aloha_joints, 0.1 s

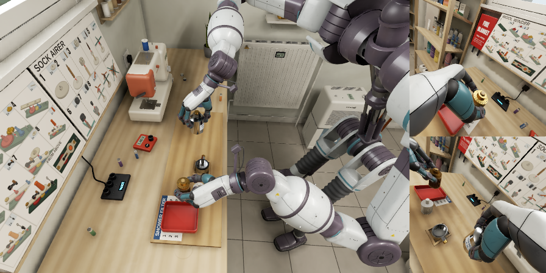R joints 120 64 -121 134 -141 58 -101, 568 -211 194, 0 0 -100, 99 16 0, 49, tips 21 17 153, 30 86 154, 6 89 155. L joints 24 19 -21 126 -3 -62 91, 668 71 179, 52 -64 -56, -77 -63 0, 23, tips 21 -28 153, 22 -87 155, 9 -56 78. Torso joints 498. Camera 701 465 850, -17 -66 -74, -97 23 1
[0.420, 0.324, -0.370, 2.199, -0.049, -1.080, 1.594, 0.20, 0.021, -0.028, 0.153, 0.022, -0.087, 0.155, 0.009, -0.056, 0.078, 2.102, 1.125, -2.118, 2.338, -2.467, 1.007, -1.771, 0.42, 0.021, 0.017, 0.153, 0.030, 0.086, 0.154, 0.006, 0.089, 0.155, 0.498]

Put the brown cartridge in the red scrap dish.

[0.407, 0.328, -0.334, 2.144, -0.061, -1.023, 1.603, 0.07, 0.024, -0.050, 0.148, 0.026, -0.064, 0.149, 0.009, -0.055, 0.079, 2.103, 1.127, -2.118, 2.340, -2.465, 1.008, -1.772, 0.29, 0.023, 0.052, 0.145, 0.029, 0.064, 0.148, 0.006, 0.075, 0.150, 0.498]
